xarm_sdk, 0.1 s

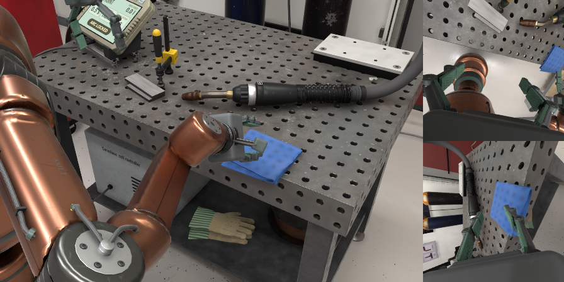R 442 -497 724, 84 0 -54, -50 -41 -77, 59. L 429 -50 844, 0 -21 -98, 0 -98 21, 138. Camera -286 -859 1329, 67 44 -60, 55 -84 -1
right.set_servo_cartesian([442.2, -497.1, 724.3, -125.4, -20.1, -76.3])
right.set_gripper_position(361)
left.set_servo_cartesian([429.2, -50.1, 844.0, 167.9, -0.1, 0.0])
left.set_gripper_position(850)

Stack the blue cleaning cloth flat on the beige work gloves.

right.set_servo_cartesian([392.7, -500.0, 723.0, -114.8, -13.1, -82.8])
right.set_gripper_position(412)
left.set_servo_cartesian([429.3, -50.0, 843.9, 168.0, -0.2, 0.0])
